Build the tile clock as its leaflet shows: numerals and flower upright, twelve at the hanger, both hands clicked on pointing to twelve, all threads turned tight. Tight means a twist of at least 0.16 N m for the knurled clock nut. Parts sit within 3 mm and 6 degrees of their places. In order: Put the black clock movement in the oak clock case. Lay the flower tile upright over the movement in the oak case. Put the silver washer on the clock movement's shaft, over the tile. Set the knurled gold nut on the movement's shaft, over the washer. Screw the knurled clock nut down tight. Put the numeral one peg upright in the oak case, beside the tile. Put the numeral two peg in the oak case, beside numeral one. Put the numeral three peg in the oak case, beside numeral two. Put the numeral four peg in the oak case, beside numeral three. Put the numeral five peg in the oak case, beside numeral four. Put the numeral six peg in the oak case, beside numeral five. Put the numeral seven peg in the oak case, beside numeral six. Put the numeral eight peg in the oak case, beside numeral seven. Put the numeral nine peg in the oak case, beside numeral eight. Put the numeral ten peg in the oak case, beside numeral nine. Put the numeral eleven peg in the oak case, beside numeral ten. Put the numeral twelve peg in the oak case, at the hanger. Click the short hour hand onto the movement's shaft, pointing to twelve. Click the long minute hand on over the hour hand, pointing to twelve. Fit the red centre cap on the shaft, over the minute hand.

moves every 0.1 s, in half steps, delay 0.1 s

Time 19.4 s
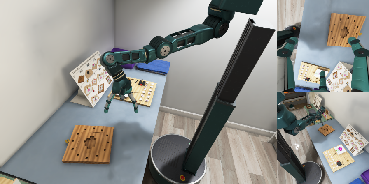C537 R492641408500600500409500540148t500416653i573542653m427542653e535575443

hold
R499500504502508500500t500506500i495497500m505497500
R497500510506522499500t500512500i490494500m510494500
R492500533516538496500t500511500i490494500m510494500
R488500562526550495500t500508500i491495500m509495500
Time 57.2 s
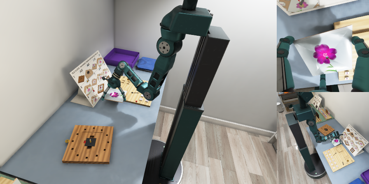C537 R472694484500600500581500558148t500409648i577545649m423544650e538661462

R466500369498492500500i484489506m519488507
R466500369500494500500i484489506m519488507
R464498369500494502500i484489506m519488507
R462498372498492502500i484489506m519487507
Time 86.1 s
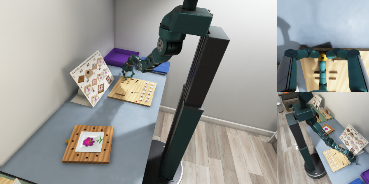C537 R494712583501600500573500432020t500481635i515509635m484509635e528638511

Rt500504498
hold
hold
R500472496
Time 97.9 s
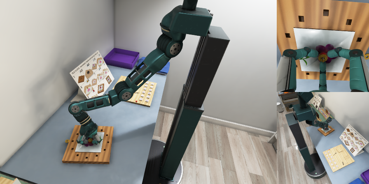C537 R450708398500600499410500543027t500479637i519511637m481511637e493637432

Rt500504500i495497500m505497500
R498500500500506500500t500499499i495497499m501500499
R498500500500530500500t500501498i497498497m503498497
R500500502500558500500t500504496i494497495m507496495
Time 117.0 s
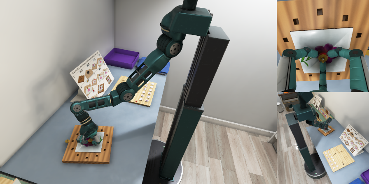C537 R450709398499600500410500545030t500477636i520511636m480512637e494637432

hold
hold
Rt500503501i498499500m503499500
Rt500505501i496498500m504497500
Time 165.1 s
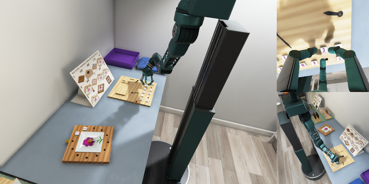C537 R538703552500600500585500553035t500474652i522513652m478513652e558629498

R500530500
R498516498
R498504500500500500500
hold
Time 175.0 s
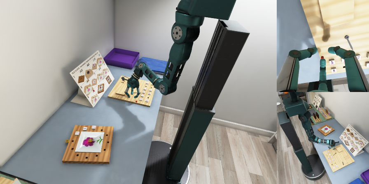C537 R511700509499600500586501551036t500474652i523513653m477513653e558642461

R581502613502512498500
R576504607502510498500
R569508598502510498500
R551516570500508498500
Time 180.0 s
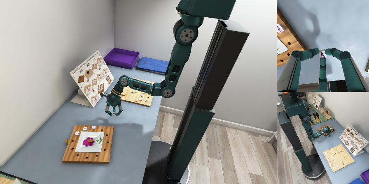C537 R475696441501600501580499560020t500479652i513508652m484509652e552642451

R440510403498494502500i494496497m509490494
R452518423498494502500t500510496i494496497m509490494
R470526453i494496497m509490494
R485522478i494496497m509490494
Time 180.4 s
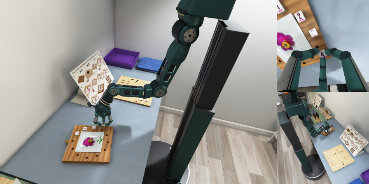C537 R463699422501600501578499563020t500479652i514508651m484509652e541640447

R493510495i494496497m509490494
Rt500508497i496497498m507491496
Rt500507497i498498499m506493496
R500500500i498498499m506492496
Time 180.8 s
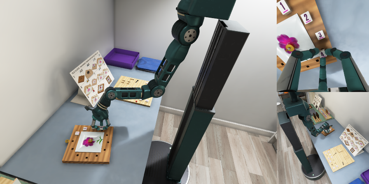C537 R462701421500600500578499563020t500479652i514508651m484509652e540639446

R500502500i498498499m507492496
R500506500i498498499m507492496
R500510500i498498499m507492496
R500512500i497498499m507492496
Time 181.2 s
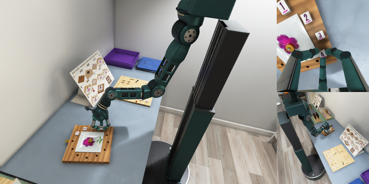C537 R462702421500600500578499563021t500479652i514508652m484509652e540639446

R500510500m507492496
Rm507492496
Rm507492496
R500500500m507492496
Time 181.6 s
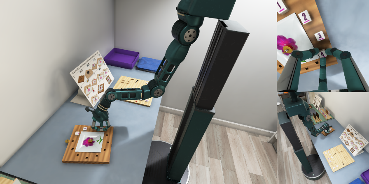C537 R462704421500600500578500563021t500479652i514508652m484509652e540639446

Rm507492496
R500504500m507492496
R500510500m507492496
R500510500m507492496
Rm507492496
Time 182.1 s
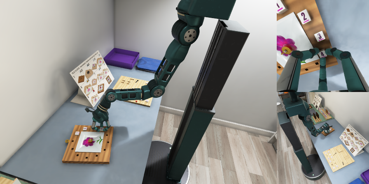C537 R462705421500600500578500563021t500479652i514508652m484509652e539639446

Rm507492496
Rm507492496
Rm507492496
Rt500504498i499499499m504496498
Rt500499500i499500500m501500500
R500498500i501501500m499500500
Rt500498500i502501500m499501500
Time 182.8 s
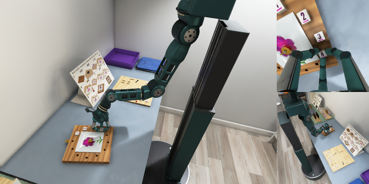C537 R462705421500600500578500563022t500478652i515509652m483510652e540639446

R500498498t500498500i502501500m498501500
R500498498t500497500i503502500m498501500
R502486502t500494500i506504500m495503499
R503464506t500493501m496502500
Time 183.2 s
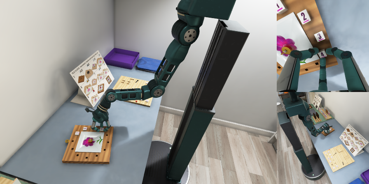C537 R462704421500600500578500563028t500476652i517510652m481511653e540639447

R516456532500502502500t500497500
R539462574500504502500t500502500
R559476604500506500500
R569488616500506498500
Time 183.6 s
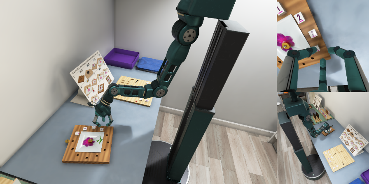C537 R468696432499600500579501561036t500473652i522513652m478513653e550642451

R573498618500506498500
R575502616502506500500
R578502611502506498500
R582502611502506498500
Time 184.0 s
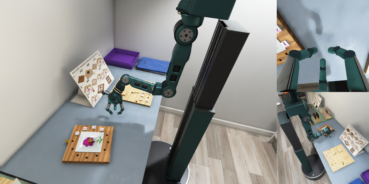C537 R484695457499600499582501558035t500474652i522513652m478513653e564643451

R586502610502506498500
R588502608502506498500
R589502604502506498500
R591504604502506498500
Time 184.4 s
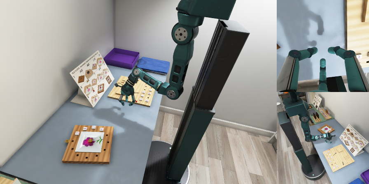C537 R503695480499600499584501554035t500474652i522513652m478513653e568642447

R591510598502506498500
R586520590502506498500
R567530570502504498500
R541538541
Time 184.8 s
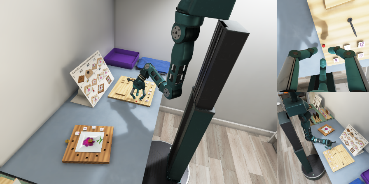C537 R521698500498600499587502550035t500474652i522513652m478513653e564643449

R518542518
R507540505
R502528502
R500512500
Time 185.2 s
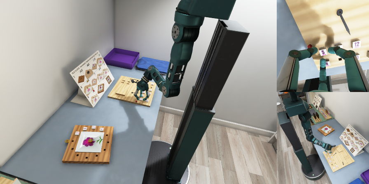C537 R525707504499600500587501550035t500474652i522513652m478513653e563643451

hold
R500502500
hold
hold
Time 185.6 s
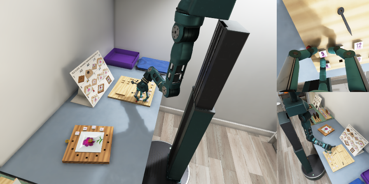C537 R525707504500600500587500550035t500474652i522513652m478513652e563643451

hold
Rt500504500i496498500m504498500
hold
Rt500504500
Rt500504500i496498500m504498500
Rt500499500i496498500m504498500
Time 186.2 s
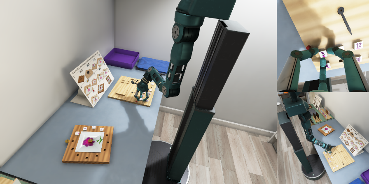C537 R525707504500600500587500550027t500478652i519511652m481511652e563643451

Ri496498500m504498500
Ri501500500m504498500
R500502500t500501500i499500500m501500500
Rt500505499i495497498m504498498
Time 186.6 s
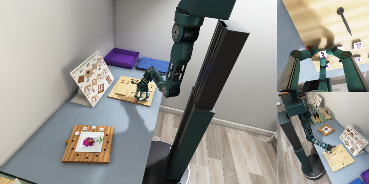C537 R525707504500600500587500550025t500476652i517510652m484509652e563643451

Rt500508498i491495496m508495496
Rt500509496i489494494m510494494
hold
Rm509495495
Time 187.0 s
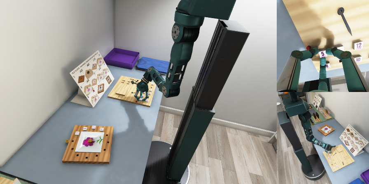C537 R525707504499600500587500550021t500478652i515509652m485508651e563643451

Rt500508497
Ri490495496
hold
hold
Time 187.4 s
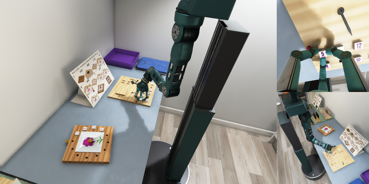C537 R525707504499600500587501550021t500478652i515509652m485508651e563643451

hold
hold
R500478498
R493456493
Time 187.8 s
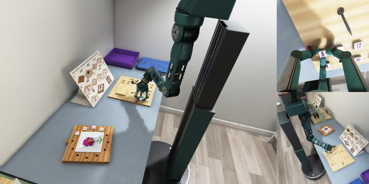C537 R525706504499600500587500550021t500478652i515509652m486508651e563643451

R468450470500498500500
R443456443500496498500
R426470421500494498500
R418486409500492500500
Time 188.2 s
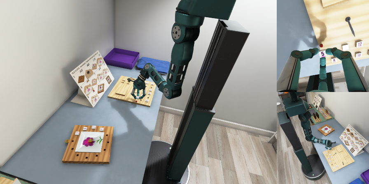C537 R514696493501600501585499552021t500478652i515509652m486508651e566642447

R417496403498492502500i490495495m508495497
R419498401498492502500
R423500399498492502500
R427500396498490502500
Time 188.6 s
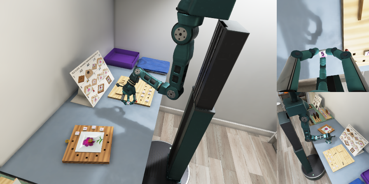C537 R497696471501600501582499558021t500478652i515509652m485508652e568642449

R430500392498490502500
R436502389498492502500
R442500386498492502500
R445500384498490502500
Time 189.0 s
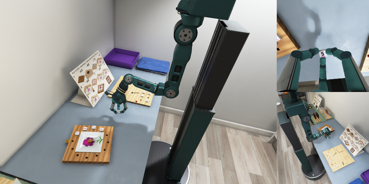C537 R483696447501600501577499563021t500478652i515509652m485508652e562643452

R451502381498490502500
R459502380498490502500
R468508387498490500500
R476516400498492500500
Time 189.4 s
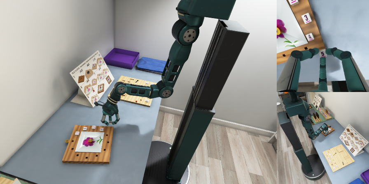C537 R474696421500600501572499569021t500478652i515509652m485508652e550642449

R486524433
R492526465498498502500
R497518488498498500500
R500506498
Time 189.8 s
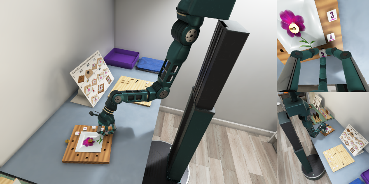C537 R472701411500600501570499571021t500478652i515509652m485508652e546641446

hold
hold
R500502500500496502500
R500506500500494502500
